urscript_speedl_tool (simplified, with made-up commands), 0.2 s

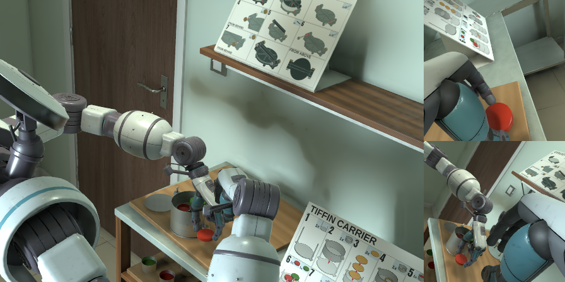R 88 851 1270, -6 91 42, -12 -42 90, 33, tips 22 31 153, 34 84 154, 9 85 154. L 59 1128 1548, -6 99 -12, -81 2 59, 30, tips 22 -22 153, 22 -91 155, 9 -54 83. Base. Camera 2075, 3 47 88, 100 -7 0

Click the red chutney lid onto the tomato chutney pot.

right: speedl(in_tool([0.000, 0.000, 0.000, 0.00, 0.00, 0.00]), a=5)
right: rq_move(184)
right: set_thumb([0.000, 0.000, 0.000])
right: set_index([0.000, 0.000, 0.000])
right: set_middle([0.000, 0.000, 0.000])
left: speedl(in_tool([0.009, 0.044, -0.201, -0.05, 0.03, 0.27]), a=5)
left: rq_move(222)
left: set_thumb([0.000, 0.000, 0.000])
left: set_index([0.000, 0.000, 0.000])
left: set_middle([0.000, 0.000, 0.000])
set_base([0.000, 0.000, 0.00])
